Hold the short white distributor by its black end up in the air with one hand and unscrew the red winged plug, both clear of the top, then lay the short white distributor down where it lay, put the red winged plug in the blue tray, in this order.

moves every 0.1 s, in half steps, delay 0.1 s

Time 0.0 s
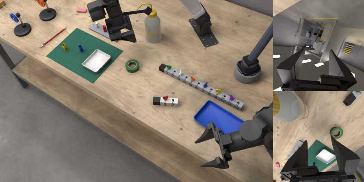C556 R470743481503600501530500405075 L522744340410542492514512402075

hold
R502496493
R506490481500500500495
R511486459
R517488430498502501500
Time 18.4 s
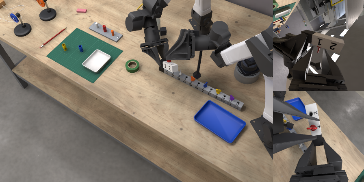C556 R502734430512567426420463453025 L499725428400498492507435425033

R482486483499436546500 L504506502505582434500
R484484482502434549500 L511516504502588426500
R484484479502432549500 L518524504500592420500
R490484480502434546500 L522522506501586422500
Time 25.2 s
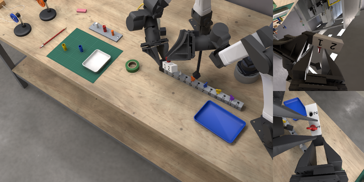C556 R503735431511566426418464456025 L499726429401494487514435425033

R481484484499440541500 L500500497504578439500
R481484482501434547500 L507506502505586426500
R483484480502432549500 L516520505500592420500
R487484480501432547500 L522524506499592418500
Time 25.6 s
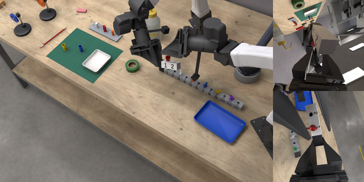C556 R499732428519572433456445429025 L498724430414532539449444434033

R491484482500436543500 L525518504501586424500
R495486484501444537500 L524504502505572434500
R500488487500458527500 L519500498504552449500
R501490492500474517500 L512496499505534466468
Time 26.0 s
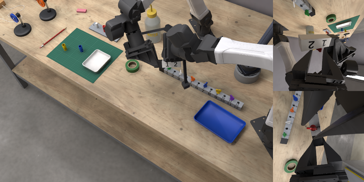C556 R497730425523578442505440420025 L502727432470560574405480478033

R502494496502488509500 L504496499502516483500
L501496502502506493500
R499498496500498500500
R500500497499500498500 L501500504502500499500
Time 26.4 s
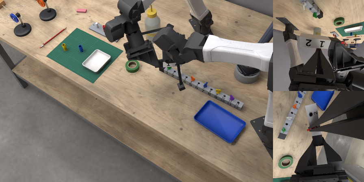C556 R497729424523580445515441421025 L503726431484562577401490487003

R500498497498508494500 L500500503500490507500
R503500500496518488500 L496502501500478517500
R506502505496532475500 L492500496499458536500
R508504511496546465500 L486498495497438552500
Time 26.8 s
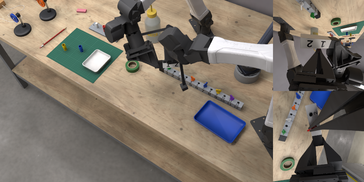C556 R497730425523579443506440420025 L503727431472561574404484478003

R512504513495558456500 L483494490497422565500
R518504517495566451500 L483490490497412575500
R524506515496570448500 L486488491497406580500
R528508514496568448500 L493488490496406578500
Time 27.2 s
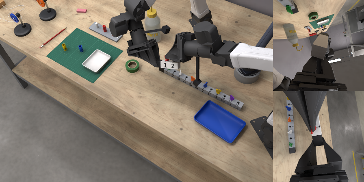C556 R498732428519572433457444429025 L500727429417537542444447437003

R530510510497560452500 L496488495497414570500
R530510507497552457500 L504488502500424560500
R526508505499538468500 L506494505501446542500
R520506503500524480500 L506502505499466526530
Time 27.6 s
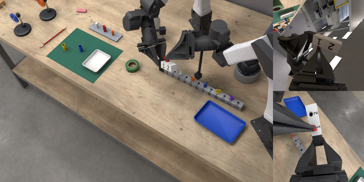C556 R502734430510566425418462456025 L500724428401495486514437424003

R512500499500510490500 L504504505496484511500
hold
hold
L500496503500502500500
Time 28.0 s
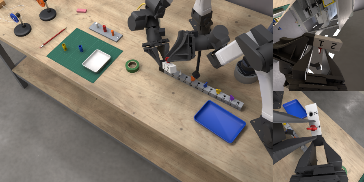C556 R503735431509566425413469462025 L500725428404488476526437426033

R500494497498492507500 L498494501499510496500
R495492496497482512500 L499490498500524487500
R490490493498466521500 L498488497502544473500
R486486491498454531500 L496494495503560455500
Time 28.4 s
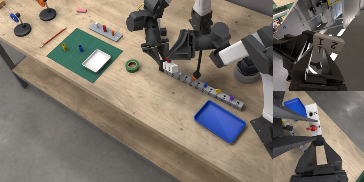C556 R503735430511566426418464456025 L500725429401494487514435425033

R482484489500442543500 L499504498503576438500
R484484485501434547500 L507514502502586426500
R481484482502430549500 L514522505500592420500
R487484480501430547500 L522524506500592417500
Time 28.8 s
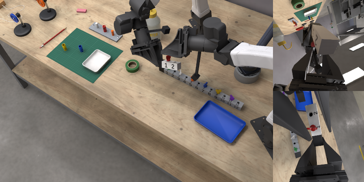C556 R499732428519572433455445429025 L498724430414532539450444434033

R492484479501436544500 L526516505502586423500
R495486484502444539500 L525506504505574434500
R498488487500458527500 L522506496503554448500
R500490490500472517500 L513500498503534465500
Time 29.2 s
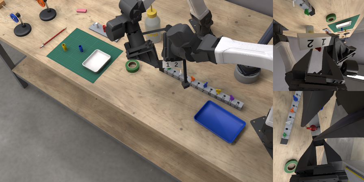C556 R497730425523578442505440420025 L502726432470560574405479478033

L504498499504516482500
R502496496
L500498503502502499500
hold
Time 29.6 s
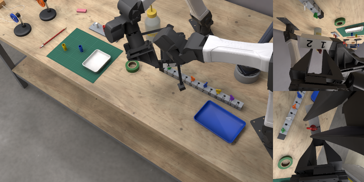C556 R497729424524580445514441421025 L503726431485562577401491488033

hold
L497500500500500500467
hold
hold
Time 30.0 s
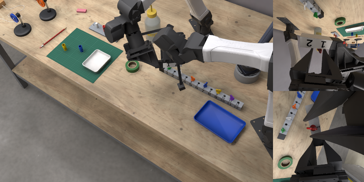C556 R497729424523580445514441421025 L503726431485562577401491488020

hold
L500500500500498500500
R499498498498508494500 L499500498500490507500
R500498503496518488500 L495500496499476518500
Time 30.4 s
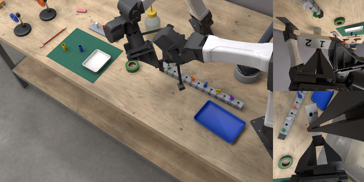C556 R497729424523580445514441421025 L503726432484562577401490487003

R508502507496532475500 L492500493497456535500
R511506514496546465500 L488498491496438551500
R513508518497558457500 L483494488497422565500
R516510518497566452500 L482490486495412574500
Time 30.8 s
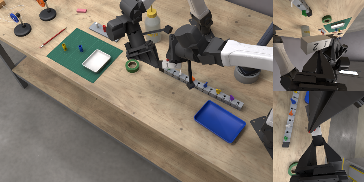C556 R498731426522575438484440422025 L502727430446554564416466458003

R523510518496568448500 L485488486495406579500
R528510517496566448500 L492488489496406578500
R526510515498562451500 L496488495499412571500
R527510510500554457500 L504486502500424560500
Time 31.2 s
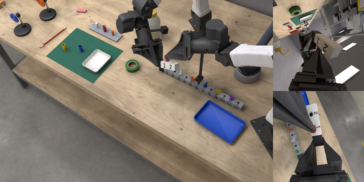C556 R500733429514567427433452443025 L499726428402514512482436425003

R522508506499538468500 L508494504500446540500
R515506504500524480500 L508502504498466524530
R508502501500512490500 L504506502496482511500
hold
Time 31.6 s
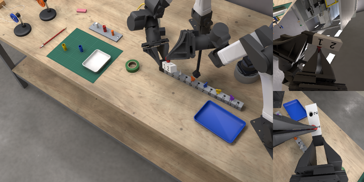C556 R503735431509566425414468462025 L500724428403488477525439425003

hold
L501504502
hold
R503496500
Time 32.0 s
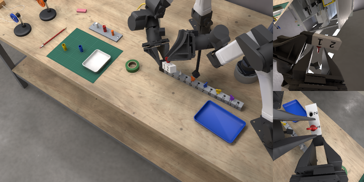C556 R503735431509565425413468462025 L500725428404488476526438426033

hold
R504496499498498501500 L501498502500502500500
R502494499499492506500 L497496500502512496500
R498490497498482511500 L496494498503524488500
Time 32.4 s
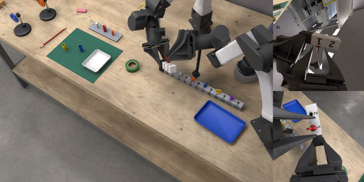C556 R503735431509566425413468462025 L500725428403488477525436427033

R490488493500466523500 L498494497503544470500
R484486489500454533500 L498500497502560453500
R480486487499442541500 L500504497503576438500
R481484484501434547500 L507512502503586428500
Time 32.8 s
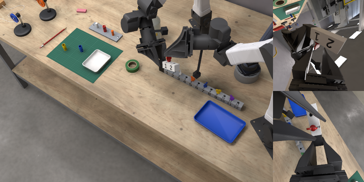C556 R501733430515568428432455443025 L498723429401510510486436424033

R480484480502430549500 L515522506500592420500
R486482478502432549500 L522524506500590420500
R490484480503436543500 L525514506502584426500
R494484482501444537500 L524504502505574434500
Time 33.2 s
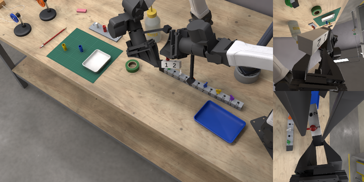C556 R497730426522576439489440421025 L500726432449554566414465462033

R498488487500458527500 L520500500504554449500
R501492492500474517500 L516500498503534465468
R504496495500486507500 L506498498501516482500
hold
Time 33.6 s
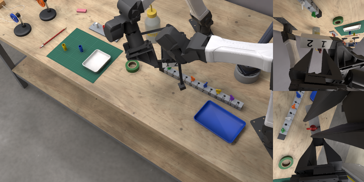C556 R497729424523580444514441421025 L503726431483562577401489487020

R500498497
R499498498500502500500 L501500504503498500500
R500498500498508494500 L498500501500490507500
R501498502496518488500 L496500498500478517500
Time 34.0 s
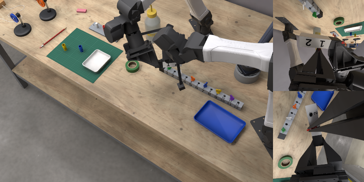C556 R497729424523580445514441421025 L503726431483562577401490486003

R508500507496534475500 L495498496498458534500
R511504514496548465500 L490498493497438552500
R515506516496558458500 L486496491497422565500
R519508516497564452500 L482492489497412572500
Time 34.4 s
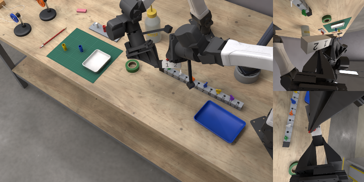C556 R497731426522575438484440422025 L502727430445554564416466457003

R524508515496568448500 L484488489496406578500
R525510514496568448500 L491488492496406578500
R528510511498560451500 L496488495499414571500
R530510510497552457500 L504488502500426560500
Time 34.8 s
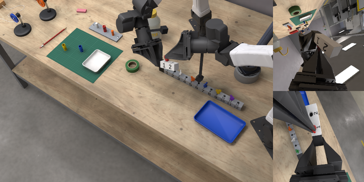C556 R500733430514568428433452443025 L499725428402514512482436425003

R525508506499538468500 L506494505501446542500
R521508504500524480500 L508502504498464524530
R513502500500512490500 L505506504496482511500
L500506503495494504500
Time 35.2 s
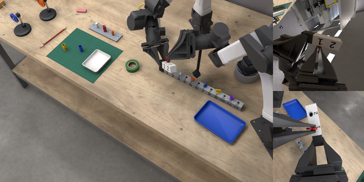C556 R503735431509566425414467462025 L500724428403488477525439425020

hold
R499496498498498501500 L500496503500502500500
R498494497498490507500 L498494501499510496500
R496490495498480511500 L497492500499524486500
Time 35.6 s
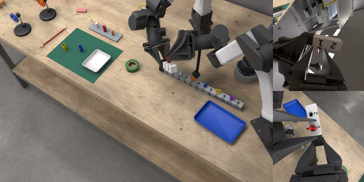C556 R504735431508566425413468462025 L500726429403489477525437426033

R491486492498468521500 L496490495501544472500
R486484488498454531500 L498494494505562456500
R482486483499442541500 L500502497504576439500
R480486483501434547500 L505512504503586428500
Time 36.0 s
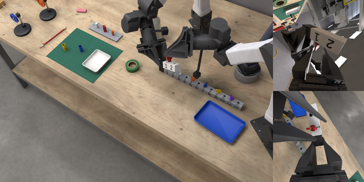C556 R502733429515568429432455442025 L498723429401509511486436424033

R483484480502430549500 L515524506498590421500
R486482478501430547500 L522528506497592420500
R490484477500436543500 L525516506501586424500
R496486481501444537500 L522502503505574434500
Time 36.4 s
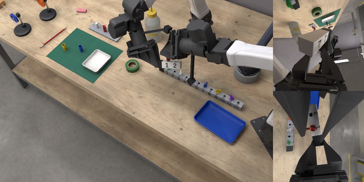C556 R498731426522575438482440422025 L499726431441552562419460456033

R498488487502458529500 L519498498506554448500
R500492493502474519500 L512498499505532466500
R500496497500486507500 L504498499502516483500
L500496500502506493500
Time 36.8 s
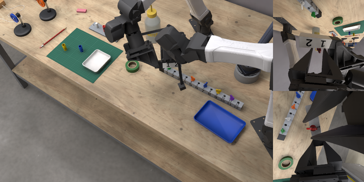C556 R497729424523580444514441421025 L503726431482562576402489486033

R502498496500498500500
L497498502
hold
L497500500500498500468
